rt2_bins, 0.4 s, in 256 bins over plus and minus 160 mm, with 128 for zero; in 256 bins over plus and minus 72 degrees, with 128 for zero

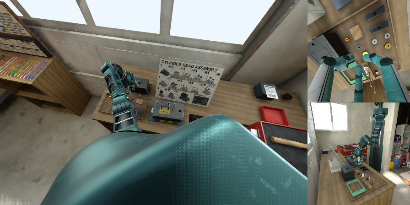R 556 -212 991, 0 0 -100, 29 96 0, 27, tips 0 -22 152, 19 11 152, -19 11 153. Base. Head -39 61. Camera 81 -41 1672, 37 -30 -88, -63 -77 0

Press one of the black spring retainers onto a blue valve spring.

0 128 128 101 128 128 128 208 128 128 128 128 128 128 128 128 128 128 128 128 128 128
